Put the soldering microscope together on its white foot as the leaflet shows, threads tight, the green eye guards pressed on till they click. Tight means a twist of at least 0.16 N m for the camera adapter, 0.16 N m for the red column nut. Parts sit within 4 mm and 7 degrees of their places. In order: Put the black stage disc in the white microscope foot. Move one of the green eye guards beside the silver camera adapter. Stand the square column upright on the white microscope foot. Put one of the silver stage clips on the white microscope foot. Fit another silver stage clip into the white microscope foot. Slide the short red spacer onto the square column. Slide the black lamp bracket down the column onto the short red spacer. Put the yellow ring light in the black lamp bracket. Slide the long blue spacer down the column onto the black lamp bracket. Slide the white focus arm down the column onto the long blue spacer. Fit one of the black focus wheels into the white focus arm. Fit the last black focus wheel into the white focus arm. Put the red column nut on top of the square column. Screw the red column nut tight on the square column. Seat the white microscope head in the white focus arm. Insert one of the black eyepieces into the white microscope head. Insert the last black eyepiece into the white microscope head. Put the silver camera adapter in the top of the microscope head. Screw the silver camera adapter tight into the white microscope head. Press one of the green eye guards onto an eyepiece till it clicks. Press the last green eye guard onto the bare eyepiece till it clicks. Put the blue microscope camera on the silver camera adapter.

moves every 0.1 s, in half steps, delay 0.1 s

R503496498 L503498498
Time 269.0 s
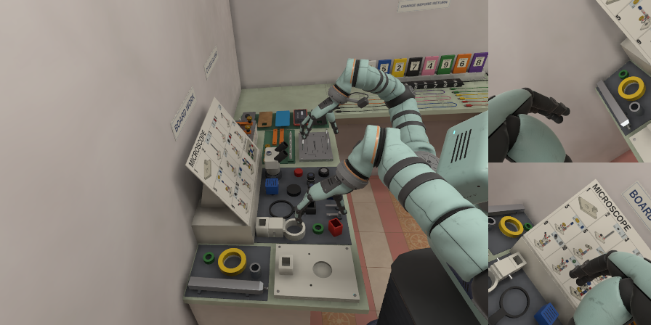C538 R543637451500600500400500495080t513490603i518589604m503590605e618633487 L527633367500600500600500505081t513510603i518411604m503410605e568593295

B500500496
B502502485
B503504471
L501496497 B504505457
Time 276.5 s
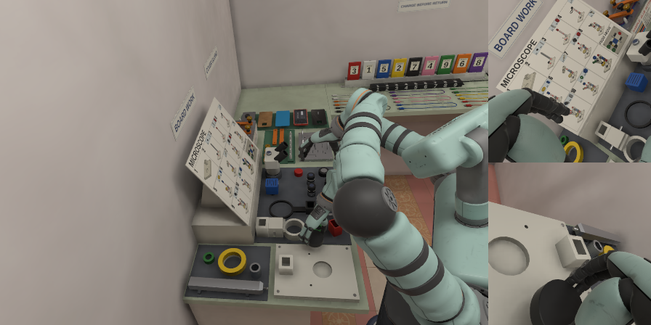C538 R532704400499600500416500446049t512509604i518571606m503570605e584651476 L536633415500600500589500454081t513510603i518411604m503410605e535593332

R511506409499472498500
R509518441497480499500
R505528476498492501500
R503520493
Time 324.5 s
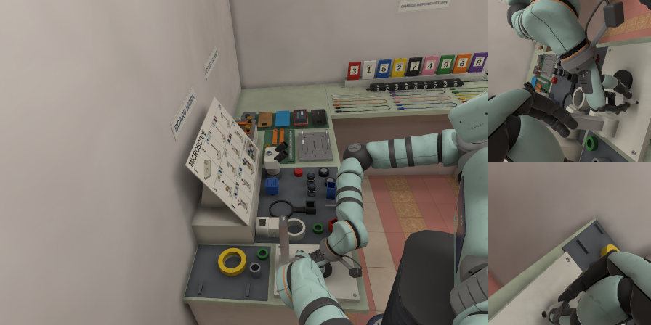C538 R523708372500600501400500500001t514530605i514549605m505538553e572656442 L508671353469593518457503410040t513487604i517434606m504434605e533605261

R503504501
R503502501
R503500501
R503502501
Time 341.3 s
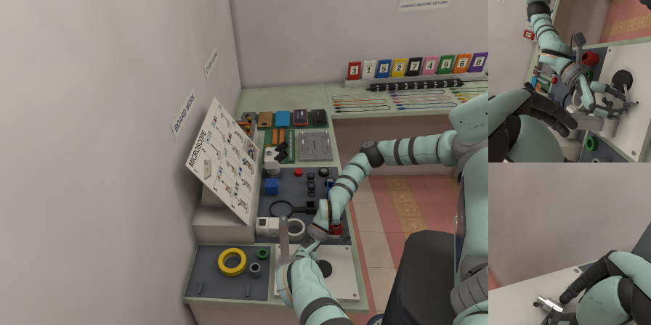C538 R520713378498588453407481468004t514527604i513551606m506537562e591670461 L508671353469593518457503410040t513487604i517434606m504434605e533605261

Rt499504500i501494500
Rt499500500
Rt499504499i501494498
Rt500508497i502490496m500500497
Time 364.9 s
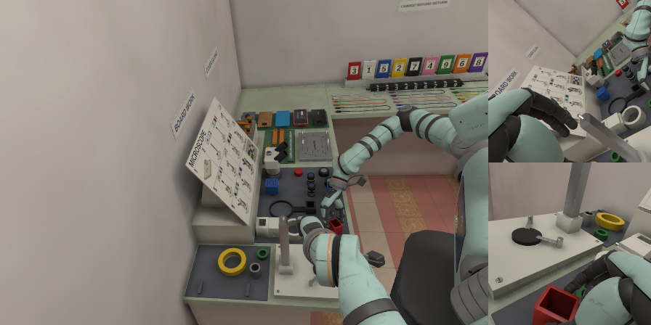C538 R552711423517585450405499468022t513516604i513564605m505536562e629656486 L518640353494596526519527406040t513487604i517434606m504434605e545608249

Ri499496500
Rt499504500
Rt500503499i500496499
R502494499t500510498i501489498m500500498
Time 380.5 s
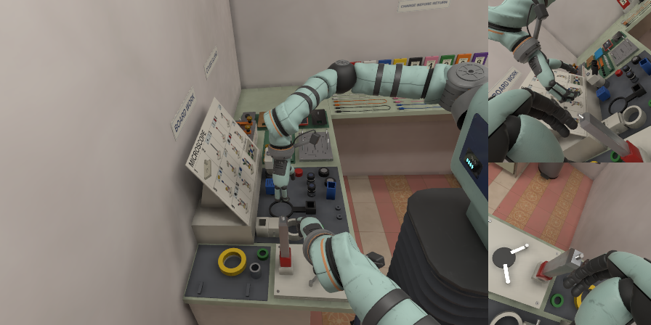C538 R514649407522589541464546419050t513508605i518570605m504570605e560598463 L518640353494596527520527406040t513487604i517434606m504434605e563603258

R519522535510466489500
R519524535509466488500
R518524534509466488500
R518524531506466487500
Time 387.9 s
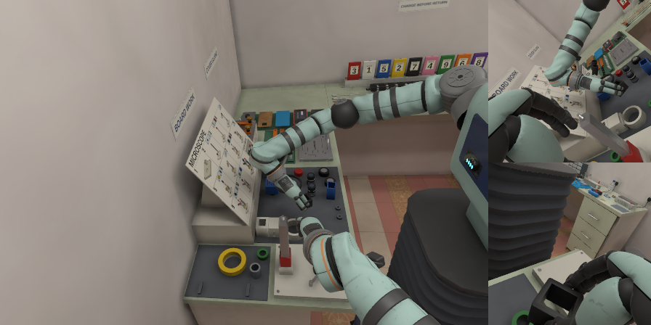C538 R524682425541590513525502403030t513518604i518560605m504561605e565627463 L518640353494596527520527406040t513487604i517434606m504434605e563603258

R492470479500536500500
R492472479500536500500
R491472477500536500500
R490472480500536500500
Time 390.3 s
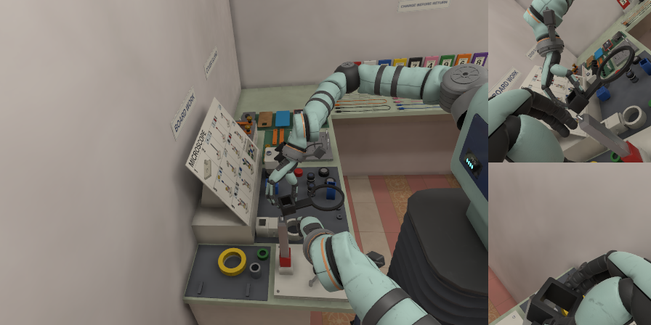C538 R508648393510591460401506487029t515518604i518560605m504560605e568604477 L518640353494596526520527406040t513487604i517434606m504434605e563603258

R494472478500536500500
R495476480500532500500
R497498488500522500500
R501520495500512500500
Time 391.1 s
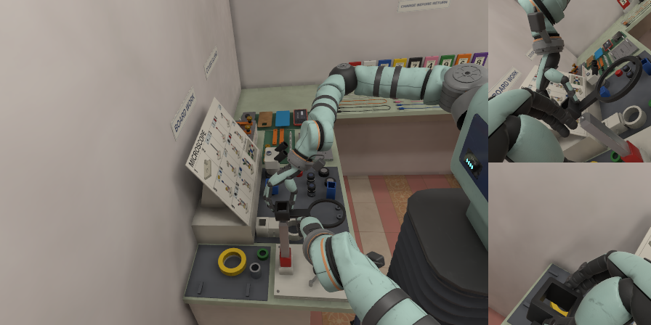C538 R506648389500591459401505512029t515518604i518560605m504560605e564603471 L518640353494596527520527406040t513487604i517434606m504434605e563603258

R504498502499498503500t506550467
R504500502501496506500
R505500501501496506500
R505500501500496507500
R504500502
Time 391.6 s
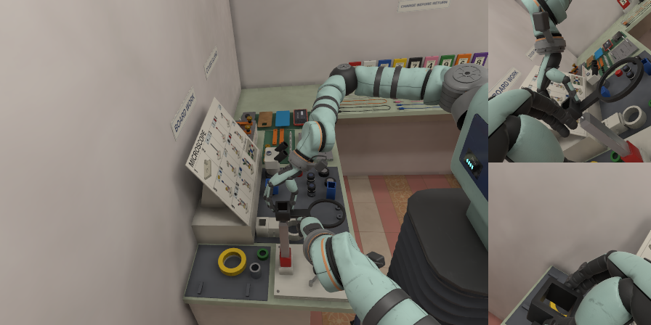C538 R507648389497591459400501509029t514518604i518560605m504560605e565604472 L518640353494596527520527406040t513487604i517434606m504434605e563603258

R503502501
hold
R503500501
R503504501
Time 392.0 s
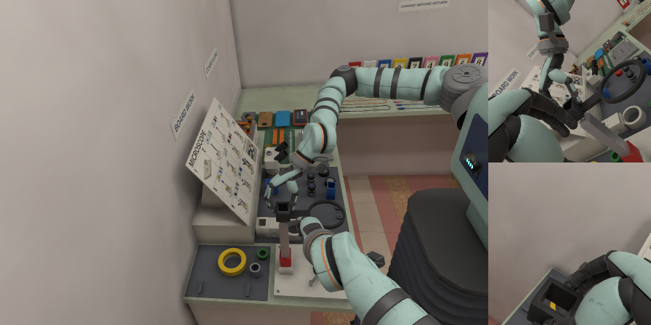C538 R507649389496591459400500508029t514518604i518560605m504560605e565605472 L518640353494596527520527406040t513487604i517434606m504434605e563603258

R503508501
R504512502
R502516503
R501526502
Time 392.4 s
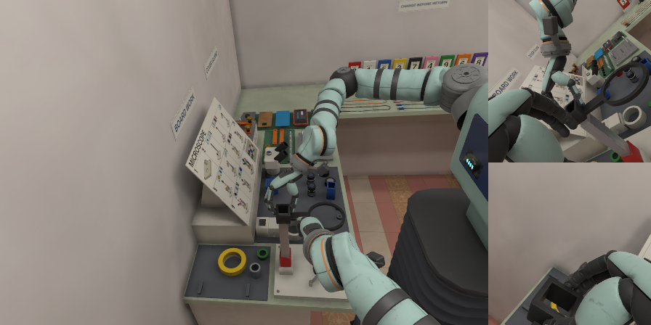C538 R507652389497591459400500508029t514518604i518560605m504560605e565607472 L518640353494596527520527406040t513487604i517434606m504434605e563603258

R503538501
R503552501
R503566501
R503572501
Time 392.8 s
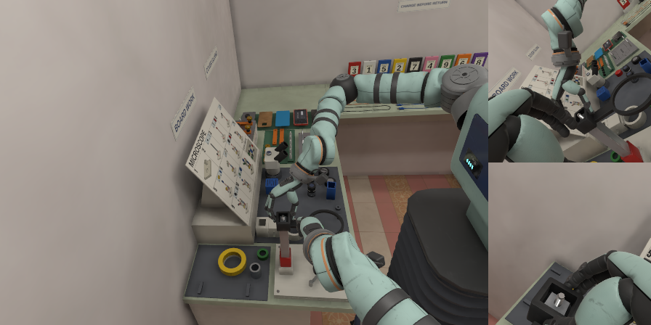C538 R506661389497591459400500508029t514518604i518560605m504561605e566613471 L518640353494596527520527406040t513487604i517434606m504434605e563603258

R504572502
R503572501e506544487
R503570501e507540484
R503558501e506536487
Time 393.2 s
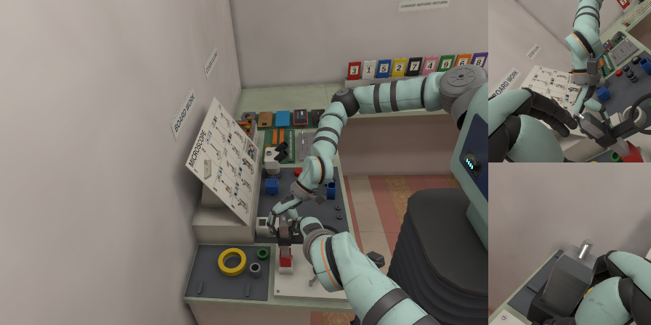C538 R506679389497591459400500508029t514518604i518560605m504561605e568625469 L518640353494596527520527406040t513487604i517434606m504434605e563603258

R504542502t506550467e506528490 Le497494502
R504530502e505520492
R503520501
R503514501
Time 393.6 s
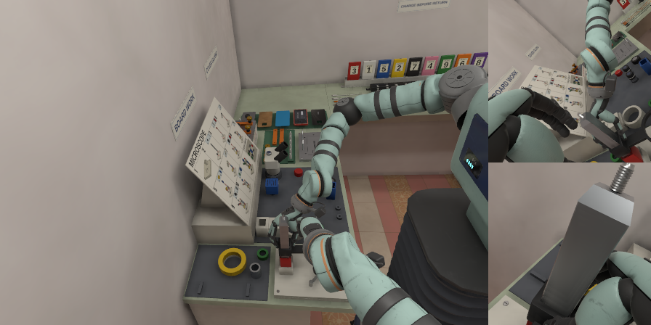C538 R506688389497591459400500508029t514518604i518560605m504561605e569629467 L518640353494596526520527406040t513487604i517434606m504434605e563602258

R503508501
hold
hold
Rt504542479i499471488m500483494 L531498498
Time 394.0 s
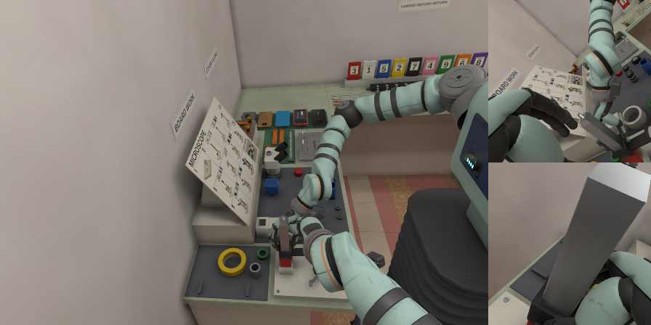C538 R506691389496591459400500508029t513518604i518560605m504561605e569631467 L518640353494596527520527406040t513487604i517434606m504434605e563602258

R504496502t501516497i500489498m500494499 L557496494
R504496502t500499500i501500500m500501500 L561496494
Rt500499500i501501500m500501500 L551498495
Rt500499499i500502500m500502500 L530498499
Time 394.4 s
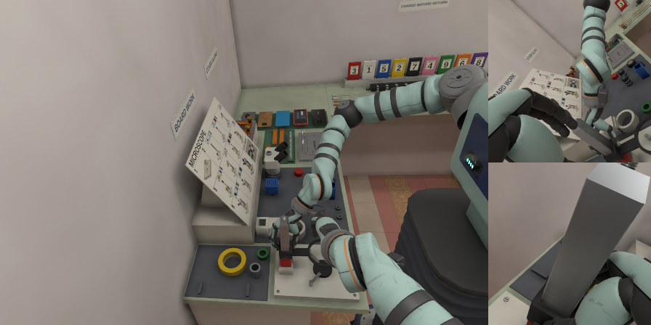C538 R507691389496591459400500508033t514516605i518562605m504562605e569631467 L528640351493596527520527406040t513487604i517434606m504434605e568599253

Rt500499499i500502500m500502500
Rt500495499i501505500m500505500
R502494503t499490500i500511500m500510500
R503472512t499493500i500508500m500508500 L504496502
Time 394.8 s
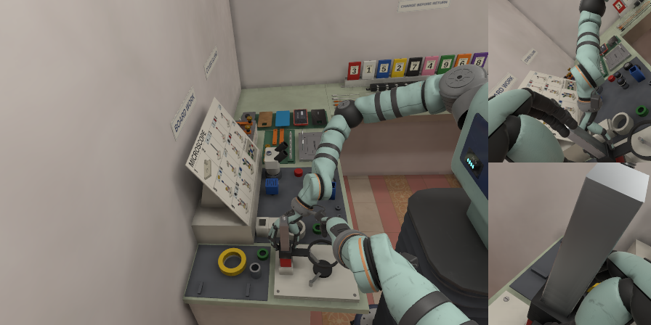C538 R507691389497591459400500508040t513513604i518566605m504566605e569631467 L530640351494596527520527406040t513487604i517434606m504434605e569599253

R503448521t499497501i500503500m499503500
R504428523t500501501i500498500m499498500
R505416520t500502500i500497500e495442526
R504408511e492436521
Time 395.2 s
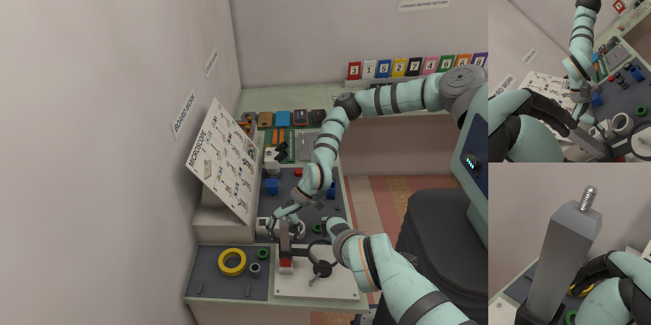C538 R507679393496591459400500508050t513508605i518571605m503570605e569622473 L530640351494596527520527406040t513487604i517434606m504434605e569599253

R503402505e492436514
R501398502e493438509
R502398499e494436506
R503404501e495438503
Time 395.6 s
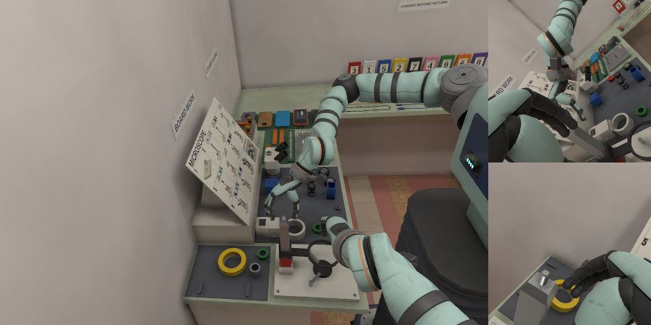C538 R507658394496591459400500509047t513509604i518569605m503569605e568607476 L530640351494596527520527406040t513487604i517434606m504434605e569598253

R503414501
R503430501
R503450501
R503474501
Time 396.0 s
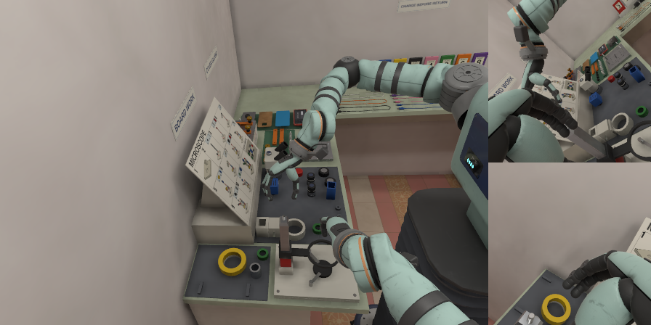C538 R507641394496591459400500508047t513509604i518569605m503569606e568598476 L530640351494596527520527406040t513487604i517434606m504434605e569599253

L503498501
hold
hold
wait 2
B500500495
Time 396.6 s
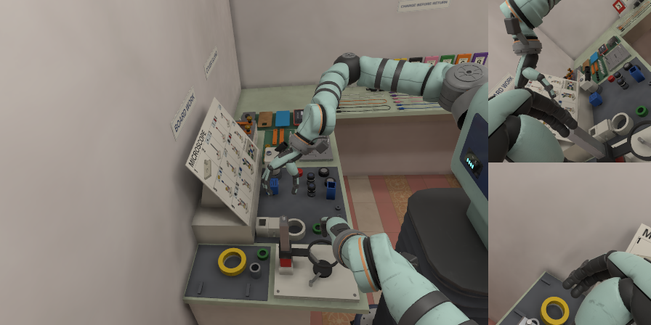C538 R507639394497591459400500508047t513509604i518569605m503569606e568597476 L530640351494596527520527406040t513487604i517434606m504434605e569599253

B500501481
B500501464
B500501452
B500501450
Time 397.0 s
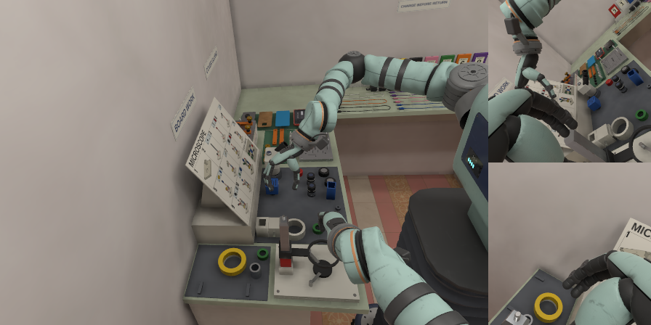C538 R509639403493591459401500516047t513509604i518569605m503569605e578597482 L529640358496596527513527405040t513487604i517434606m504434605e558599259

B500501457
R503496501 B500501474
hold
hold
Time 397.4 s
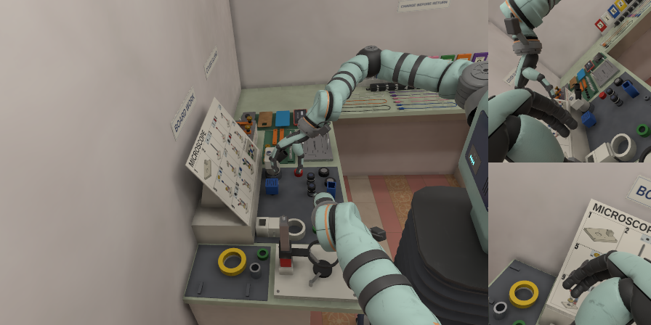C538 R513639416489591460404500526047t513509604i518569605m503569606e588597485 L528640370499596527502527404040t513487604i517434606m504434605e548599265

hold
hold
hold
hold
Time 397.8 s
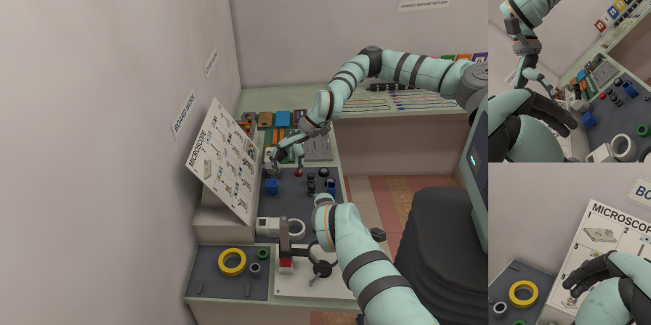C538 R513639415489591460403500526047t513509604i518569605m503569606e588597485 L528640369499596527503527404040t513487604i517434606m504434605e549599265

R503502501 L503502501
R503514501e497532502 L503514501e497536502
R503532501e495560503 L503532501e496564500
R500548500e493572504 L500546500e494574501
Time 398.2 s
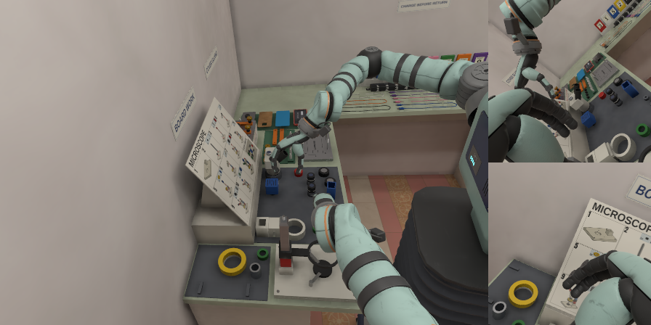C538 R513642415489591460403500526047t513509604i518569605m503569605e587604486 L528643369499596527503527404040t513487604i517434606m504434605e548606265

R500546500e492568502 L498546501500500500500e496568500
R503544501e493566504 L503544501e496564500
R503532501e493556504 L504532500e495554499
R504516500e493542504 L504516500e495542499
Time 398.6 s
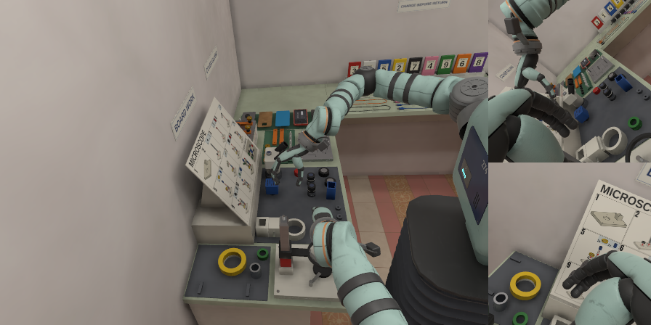C538 R513653415489591460403500526047t513509604i518569605m503569606e586618486 L528654369499596527503527404040t513487604i517434606m504434605e547619265

R504498500e497520502 L504500500e496520500
hold
R504496500
hold
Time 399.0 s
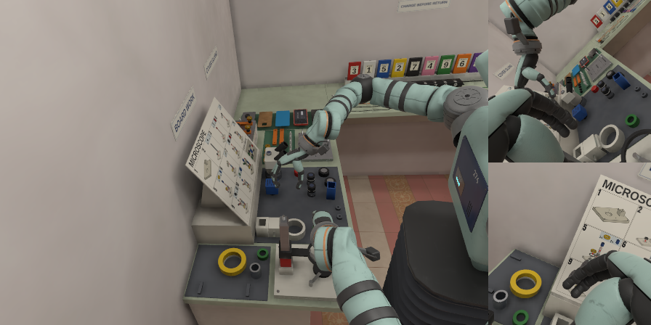C538 R513654415489591460403500526047t513509604i518569605m503569606e585620487 L528655369499596527503527404040t513487604i517434606m504434605e547621264

hold
Li500499500
Lt500505501i499494501m500507497
Lt500513501i498485500m500519485
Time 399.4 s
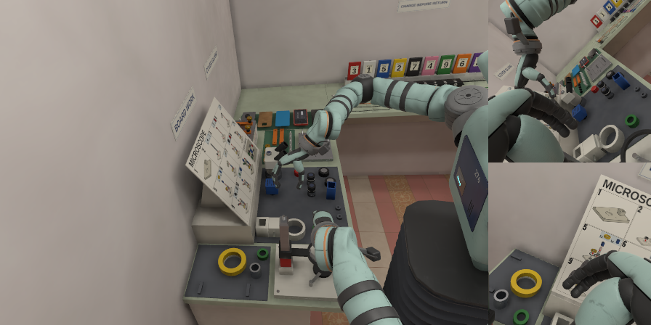C538 R513654415489591460403500526047t513509604i518569605m503569605e585620487 L528655369499596527503527404040t513487604i517434606m504434605e547622265

Lt500520500i496480499m501526469
Lt500519498i496483497m501520465
Lm501511475
L503498501m501504489
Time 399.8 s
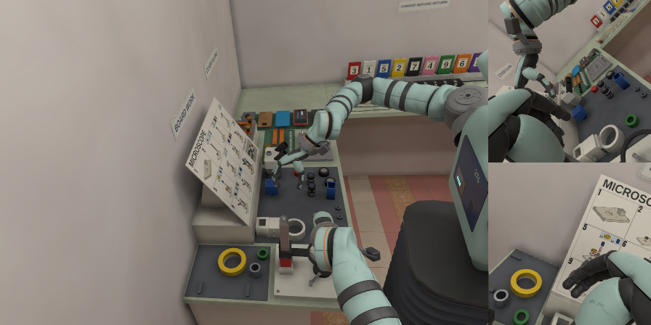C538 R513654415489591460403500526047t513509604i518569605m503569606e585620487 L528655369499596527503527404058t512507604i514413605m505461572e547622264

Lm500502494
Lm500500496
hold
hold
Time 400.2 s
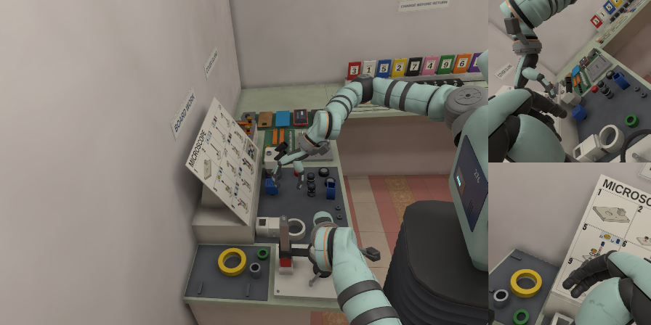C538 R513654415489591460403500526047t513509604i518569605m503569606e585620487 L528655369499596527503527404061t512511603i513411604m505463563e547622265

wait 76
R513494502499492503500 L476486510498496501500t500496501i500510502
R525490504499482505500 L448474519496490500500t500490501i500516502
R534486506500474507500 L429466529493486497500t500488501i500516501
R539486507498470508500 L416462531492484498500t500487500i500512500
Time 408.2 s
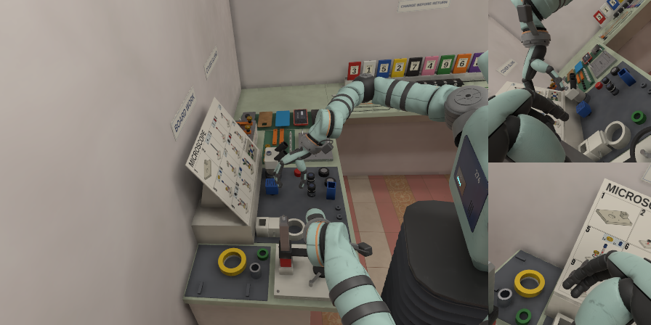C538 R516653415490591459402497517047t513509604i518569605m503569606e590621490 L520652371498597525507525403049t513504604i513423606m505463563e542621270

R543484505498470508500 L410474533490482499500t500488500i500511500
R541484503498468508500 L408492534492482498500t500488500i500512500
R540484501498468508500 L415524530492480498500t500487500i500505500
R541484503498468508500 L427554525491480501500t500490500i500505500
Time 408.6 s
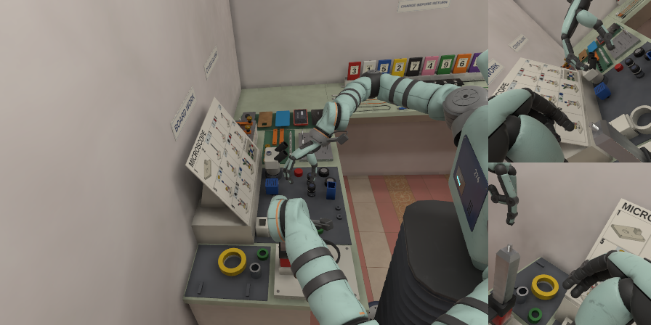C538 R525650416494590456401491494047t513509604i518569605m503569606e598621496 L500649378499598518520518404027t513490605i513437605m505463563e533621284

R541484503498468508500 L440574520491480501500t501496500i501507499m500500499
R540484501498468508500 L452586517493482500500t502479494i503527491m500500498
R539486503500470507500 L457590514493484500500t500498500i500501500m501500500
R536486502500474507500 L459592513491482501500t501485496i502510497m500500499
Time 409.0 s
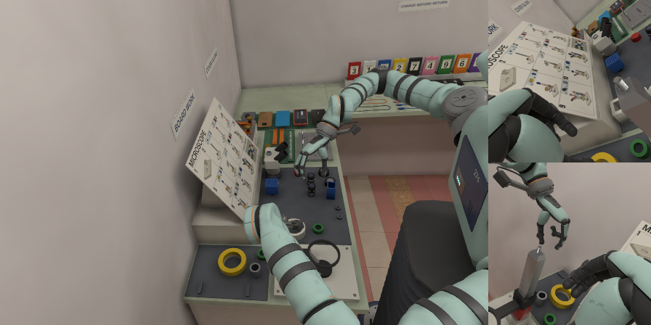C538 R534647417499589455406484471047t513509604i518569605m503569606e606620500 L487666383499599512533512406005t514475603i514453602m505463561e530629293

R526488501499480505500 L460594515491482501500t499508502i499486504m500500501
R519492500499486503500 L458594516493484500500i499491502
R512496500500492500500 L457594514493484500500
L459592513493484500500
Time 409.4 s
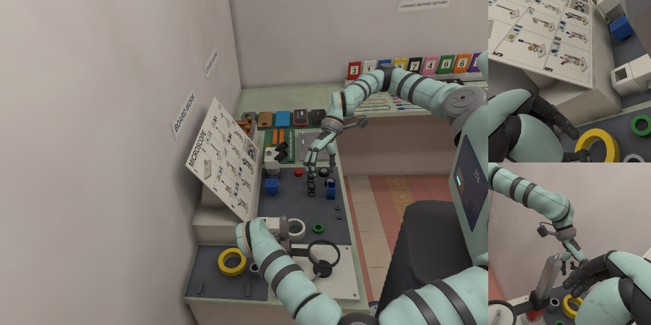C538 R539646418502589455411481458047t513509604i518569605m503569606e609620501 L477687386499600505545505411013t513478604i513442605m505463562e529638305

L463586513493484500500
L468578510493486500500
L481564504
L494546501
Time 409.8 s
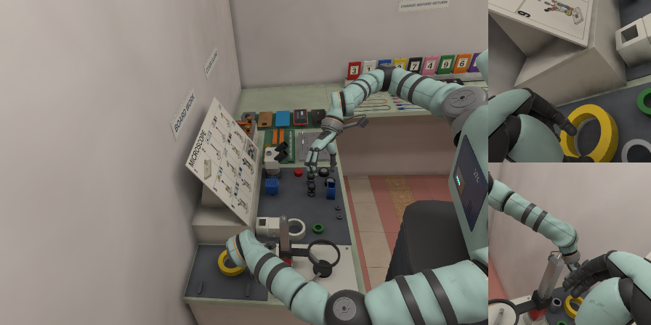C538 R539646418503589455411481458047t513509604i518569605m503569606e609620501 L469705389501600500553500415017t513481604i513440605m505463562e531645318

L501524497
hold
hold
hold
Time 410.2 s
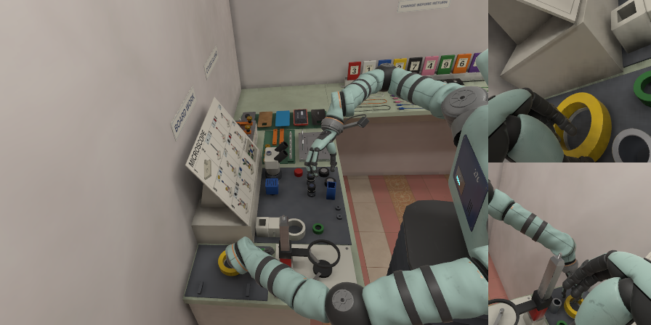C538 R539646418503589455411481458047t513509604i518569605m503569606e609620501 L469710389500600500554500416017t513481604i513440605m505463562e532647320

hold
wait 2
R502498496
L502496496
hold
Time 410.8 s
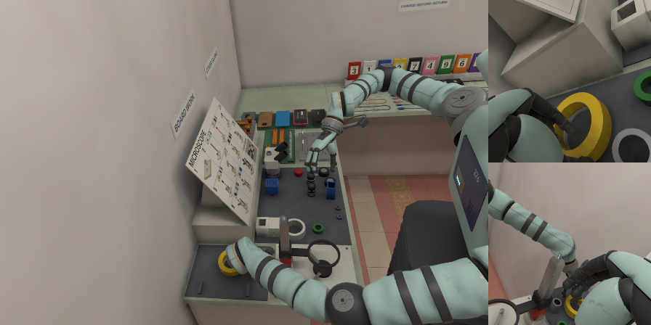C538 R539646417503589454411481458047t513509604i518569605m503569605e609620501 L469710389500600500554500416017t513481604i513440605m505463562e532647320

hold
hold
L502508499t500495500i500505500
L503518498500498500500
L504520500t500495500i500505500
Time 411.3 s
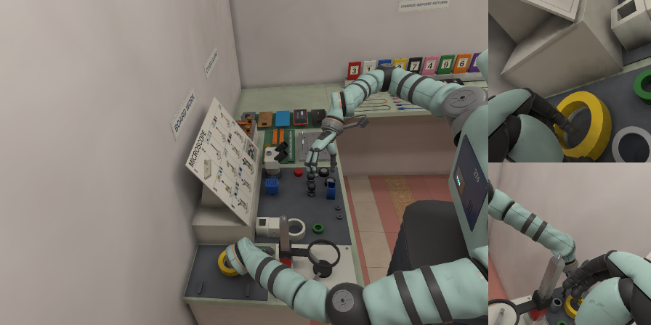C538 R539646417503589454411481458047t513509604i518569605m503569606e609620501 L469712388500600500554500416014t513479604i513442606m505463562e532648321

L502514499t500496500i500505500
L502506499t500496500i500505500
Li500506500
Lt500496500i501506500
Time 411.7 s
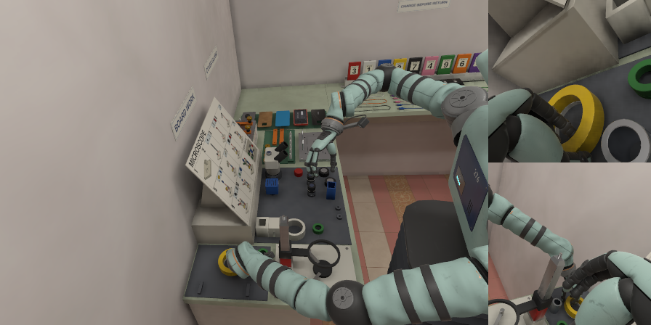C538 R539646417503589454411481458047t513509604i518569605m503569606e609620501 L469715389500600500554500416006t513474604i513448606m505463562e533649323

L503496498t500496500i500503500
L503492498t500495499i501507498
L503466498t502486495i503517493m500500498
L503436498501502502500t503477489i505525487m500500497
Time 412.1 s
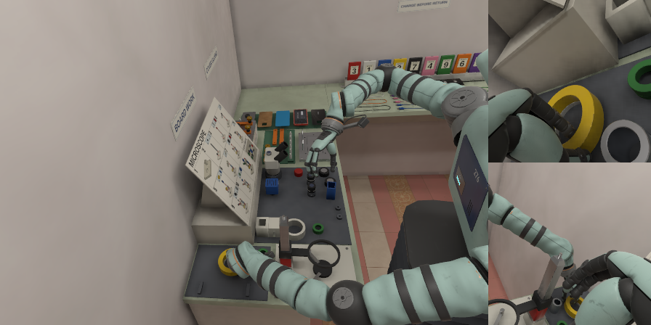C538 R539646418503589454411481458047t513509604i518569605m503569606e609620501 L469714389500600500554500416003t513473605i513451606m505463562e532648321

L502412496501506502500t503475488i505526486e482456469
L503396498502508499500t503475489i505526486m500500497e479448473
L503388498502510499500e483448480
L502386499500512500500m500500497e487450487
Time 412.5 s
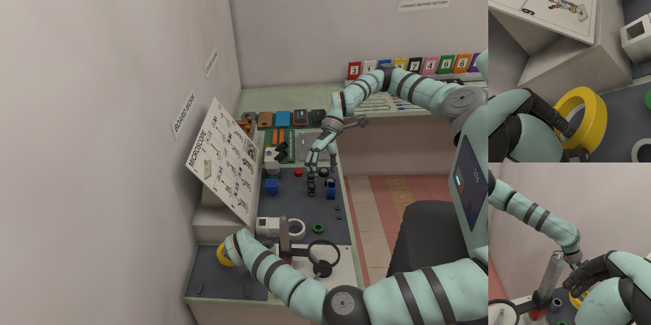C538 R539646417503589454411481458047t513509604i518569605m503569606e609620501 L469695389499600500551501414001t513472604i513452605m505463559e528638314

L502386499500512500500e489448493
L504388500502512499500e490448494
L504386500503512501500m500500498
L505388497501512502500
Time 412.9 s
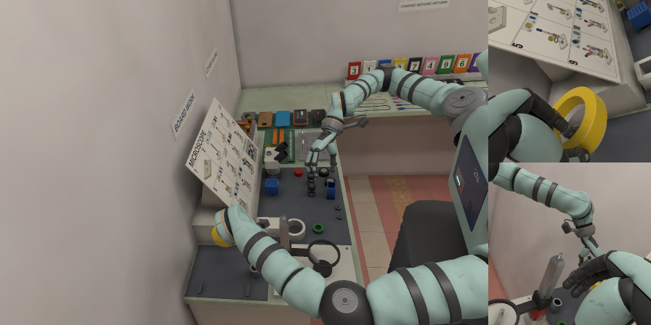C538 R539646417503589454411481458047t513509604i518569605m503569605e609620501 L469671389499600501543501410002t512472604i513452605m505463556e526626311

L516388495500514500500
L528392493502514499500m500500498
L548402490502516499500
L563414485501516502500
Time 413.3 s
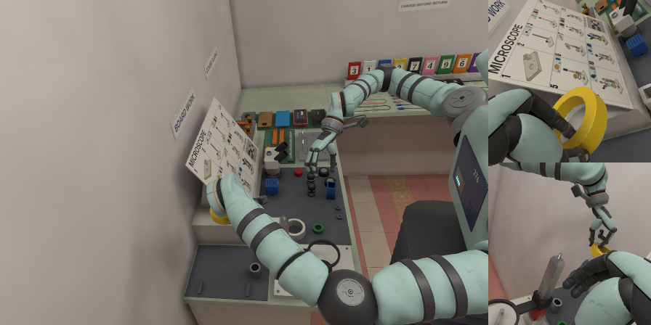C538 R539646417503589454411481458047t513509604i518569605m503569606e609620501 L473647388499600502533502406002t512472604i513452605m505463554e525616308

L579430481501516502500
L593450477502516499500
L602468476501514497500
L607482476501514497500
